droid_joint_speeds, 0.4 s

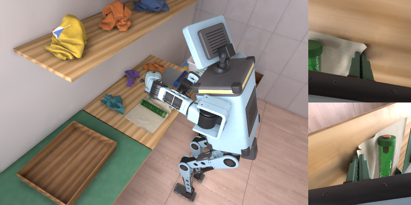R joints 68 47 -77 126 -131 49 79, 367 -50 25, 17 63 -75, -1 77 64, 2. L joints 111 -9 -116 52 100 -67 56, 554 -57 13, 0 1 -100, -6 -100 -1, 3. Torso joints 396. Base. Camera -8 1037 1149, 31 -65 -69, -85 -52 10

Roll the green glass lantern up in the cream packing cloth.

[0.00, -0.01, 0.01, 0.02, -0.02, 0.05, 0.05, 1.00, 0.02, 0.04, 0.02, 0.05, 0.00, 0.01, 0.01, 0.95, 0.000, 0.000, 0.000, 0.000]
